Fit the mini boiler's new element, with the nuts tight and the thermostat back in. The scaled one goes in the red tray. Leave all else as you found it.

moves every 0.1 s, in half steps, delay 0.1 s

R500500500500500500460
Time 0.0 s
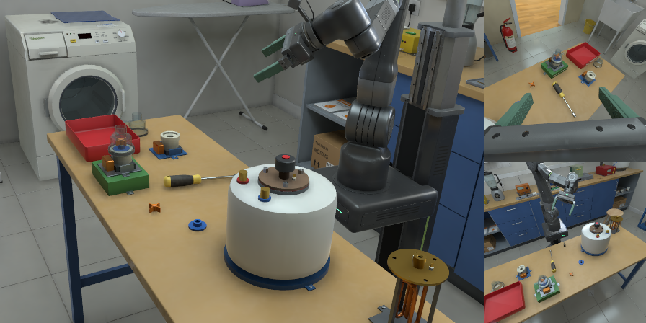C524 R518580569424558530517473595110e607521626

R505504488484508500460
R512510468460520498460
R518516451441532497466
R522518442430540494500
R524518441428546490500
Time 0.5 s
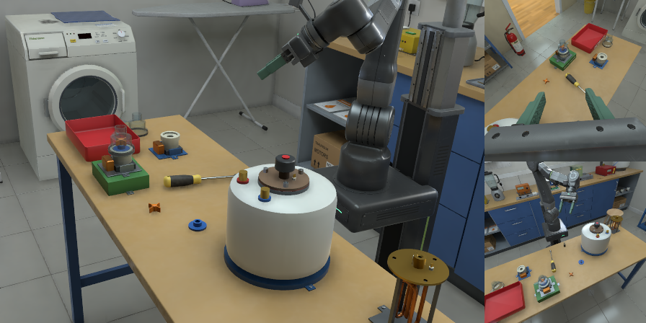C524 R522583559432570520537511592066e605521625

R526518440429548487500
R525518438430550486500
R525518438433554483500
R525518438434556477500
R526516437438556475500
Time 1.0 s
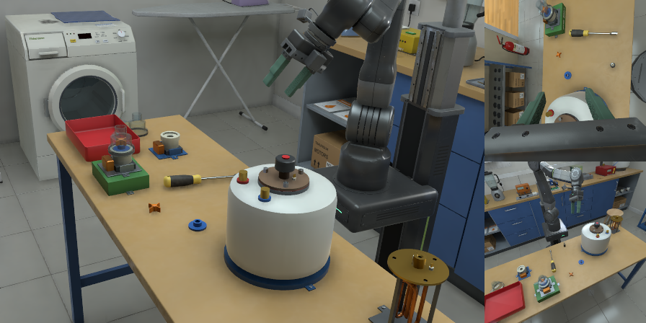C524 R529588542448585498577548541066e604520621

R527516439440558472500
R527514439443558468500
R526514440446560466500
R525514438449560462500
R523514443455556461500
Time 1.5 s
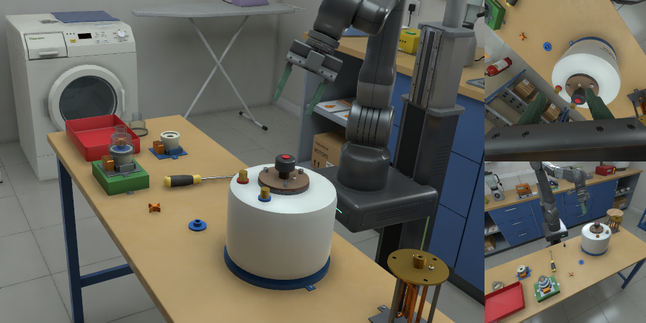C524 R536592525468591475592524470066e602520616

R521510452464548465500
R514506467475532475500
R507502487489514488500
R502498499
hold
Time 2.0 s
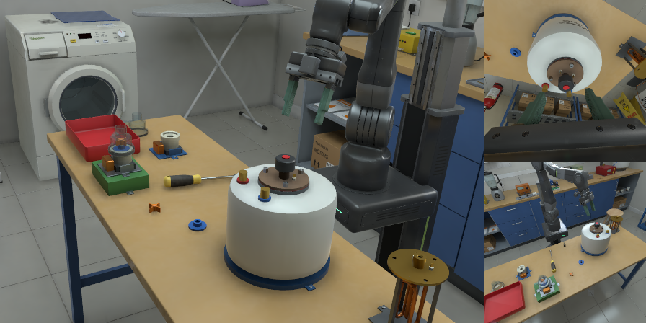C524 R539594517477591465584499445066e601520614

hold
R493514492496500505500
R485536477489500509500
R478556464484498512500
R473564460480498514500
R478558464484500512500
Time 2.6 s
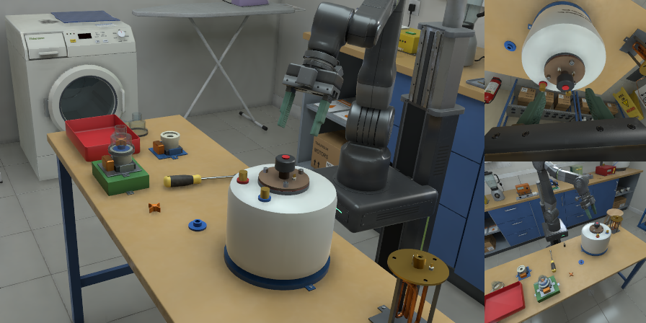C524 R536603512472586457584500446066e599520608

R483548473489500509500
R486540480
R488536484
R491524489
R495510496
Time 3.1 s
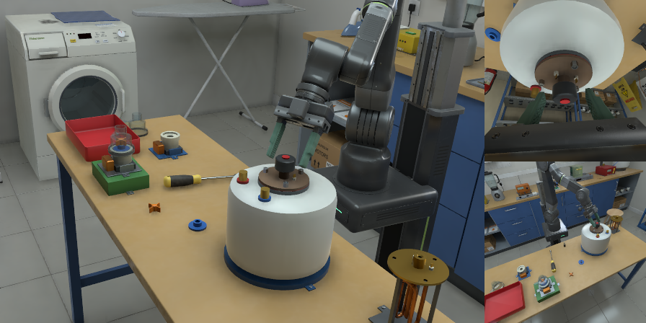C524 R531615505468581451584501446066e595521599

hold
R501498502499500498460
R501498502499500498460
R499500503500500500460
R499500503
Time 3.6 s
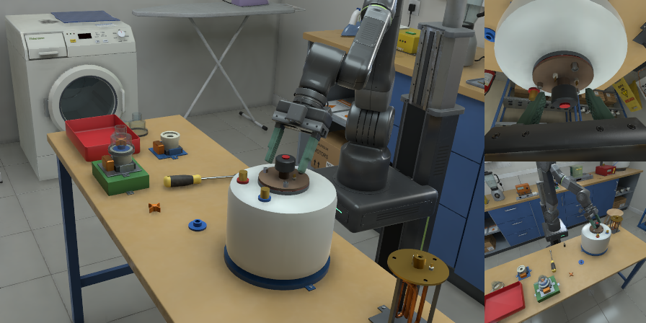C524 R531615504468581451584500446066e595521599

hold
R500498500500500500460
R500498500500500500490
R501498502500500500490
R501498502498500501490
hold
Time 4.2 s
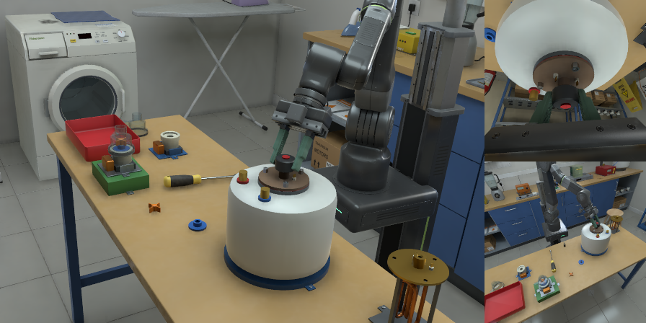C524 R531615505468581451584500446041e595521599

R500500500500500500500
hold
hold
R501494502
R501472502
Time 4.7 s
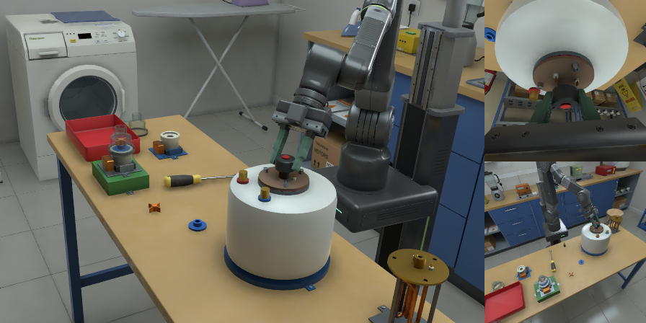C524 R531615505468581451584500446041e595521599

R500446500
R501420502
R501402502
R501392502
R496392505503500501500
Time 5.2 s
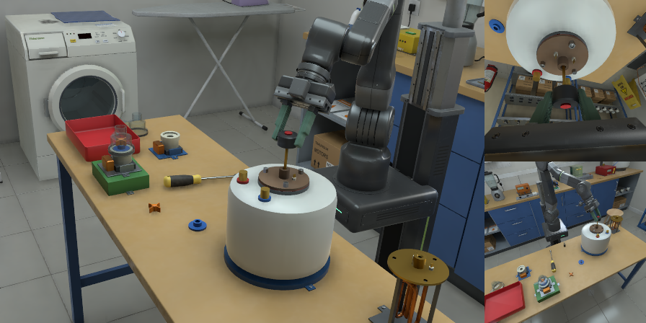C524 R531596505468581451584500446041e598520608

R474408524516496512500
R446432547532492524500
R417460572550488536500
R400488588563484543500
R398516596570478543500
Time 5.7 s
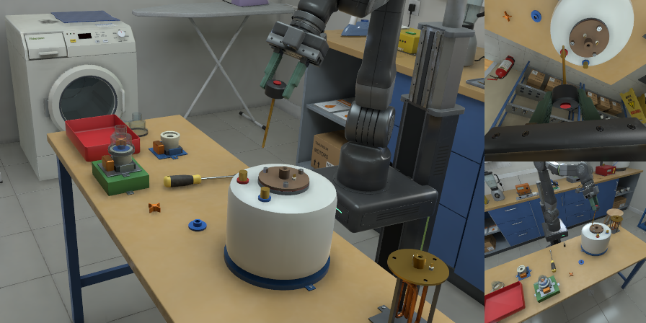C524 R518578516455584471585531457041e598520607

R410538597574470538500
R433566588573462532500
R452590578569458525500
R470604565563456518500
R483612555558456509500
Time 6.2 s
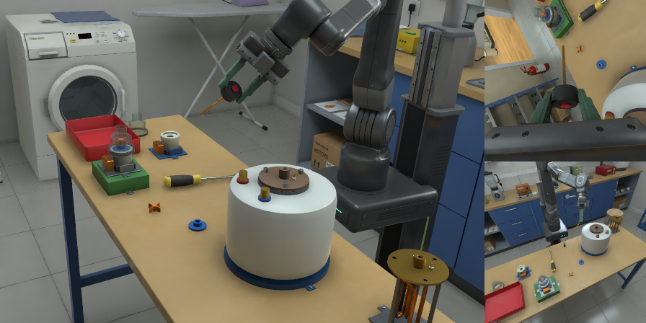C524 R499593539433574505574565517041e593520601

R492614551554458506500
R494616547550460504500
R498616545549460502500
R498614545551460501500
R498612545553462500500
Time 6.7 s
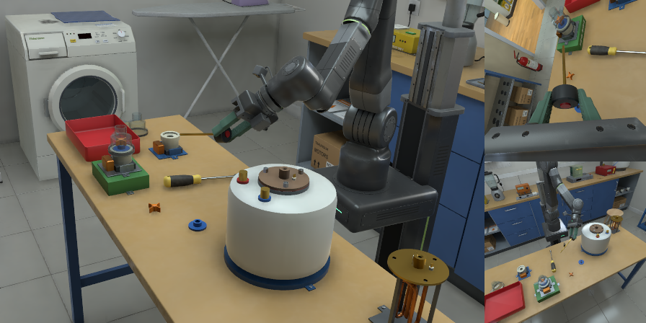C524 R497625552426566513553545572041e582523590

R497612543553464500500
R496608541550466499500
R497600536545468498500
R499578526531478498500
R501556513516488500500
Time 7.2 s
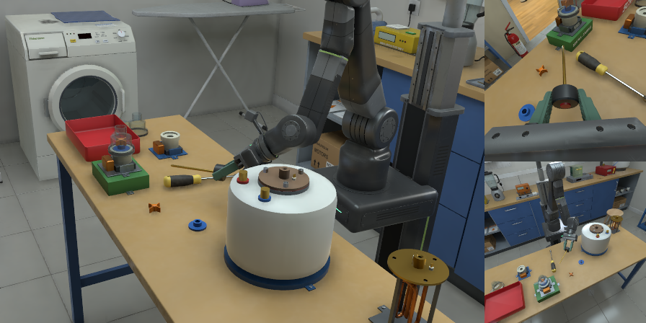C524 R496654563422560518526505596041e558535576

R501542506507494501500
R500538504
R501538502
R500534500
R500520500
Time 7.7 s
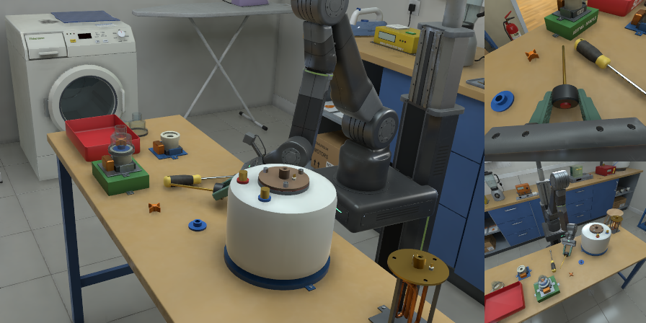C524 R496666564421559518522500597041e547543569

hold
hold
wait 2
R501500502500500500519
hold
hold
